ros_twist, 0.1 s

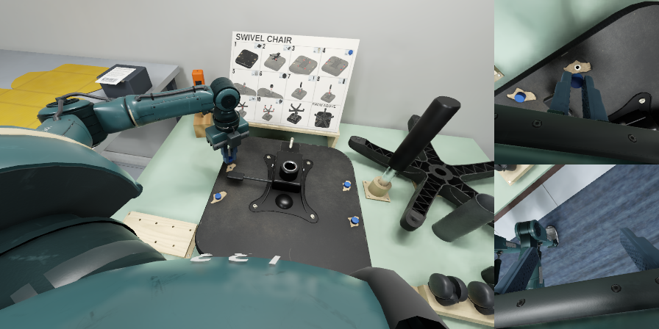R 268 -422 251, -1 0 -100, 0 -100 0, 110. L 444 318 131, -1 0 -100, 91 -42 -1, 16. Base. Head 32 48. Camera 97 41 586, 57 35 -74, 52 -85 0

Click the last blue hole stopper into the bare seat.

right_twist: {linear: {x: 0.000, y: 0.000, z: 0.000}, angular: {x: 0.00, y: 0.00, z: 0.00}}
right_gripper: {position: 0.110}
left_twist: {linear: {x: 0.001, y: 0.002, z: -0.008}, angular: {x: 0.00, y: 0.00, z: 0.00}}
left_gripper: {position: 0.000}
cmd_vel: {linear: {x: 0.000, y: 0.000}, angular: {z: 0.00}}
head: {pan: 0.00, tilt: 0.00}
